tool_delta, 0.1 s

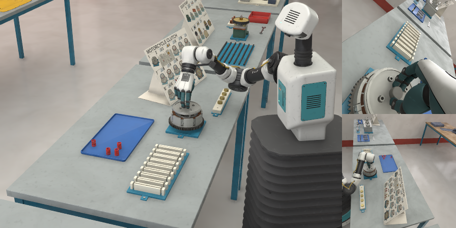R 79 933 1862, 0 100 0, -29 0 -96, 18, tips 15 30 124, 24 63 125, 6 63 125, -10 43 56, -22 42 51. Base. Camera 1054, 0 47 88, 100 -1 0

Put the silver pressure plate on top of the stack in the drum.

R500500512500500500485t502521493i498489496m500491497r500500500l501499501 B500500500
